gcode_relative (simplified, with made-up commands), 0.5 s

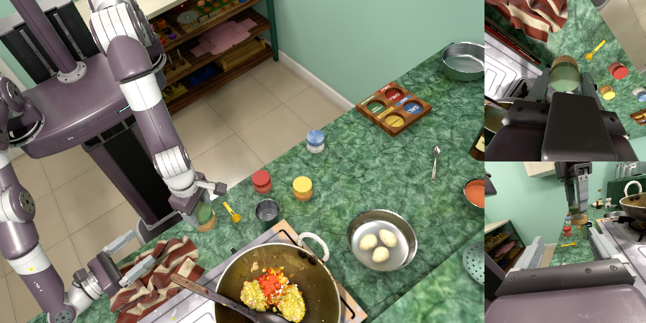R 464 -94 208, -11 99 0, 99 11 0, 86. L 488 80 232, 0 0 -100, -52 86 0, 57. Base. Camera 1006 29 1050, -56 22 -80, 55 82 -16

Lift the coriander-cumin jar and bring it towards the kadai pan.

T1 G91 G1 X17.3 Y92.7 Z-13.3 A-0.2 B-0.3 C3.3 S86.0
T2 G91 G1 X-8.1 Y-59.7 Z-0.4 A0.4 B-0.3 C-30.1 S47.6
